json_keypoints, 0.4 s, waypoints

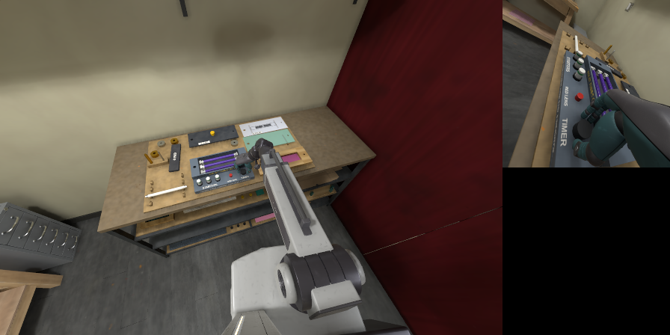R 589 157 882, -2 -3 -100, 31 95 -3, 38, tips 15 21 122, 23 74 123, 6 74 123, -9 31 77, -18 32 67. Base. Camera 28 164 1658, 60 -6 -80, -9 -100 0
{"arm": {"points": [592.4, 160.1, 1001.8, 580.4, 129.4, 882.8, 598.5, 184.8, 880.9], "thumb": [15.2, 20.9, 122.0], "index": [23.4, 74.4, 123.1], "middle": [6.0, 73.8, 122.7], "ring": [-8.8, 30.9, 76.5], "little": [-17.7, 31.5, 67.4]}, "base": [0.0, 0.0, 0.000]}

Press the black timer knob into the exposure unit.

{"arm": {"points": [591.8, 159.6, 1018.6, 579.8, 128.9, 899.6, 597.9, 184.2, 897.8], "thumb": [15.4, 20.5, 122.0], "index": [23.4, 74.8, 123.1], "middle": [6.0, 74.0, 122.6], "ring": [-8.8, 31.4, 77.6], "little": [-17.7, 32.5, 69.3]}, "base": [-0.1, 0.0, 0.000]}
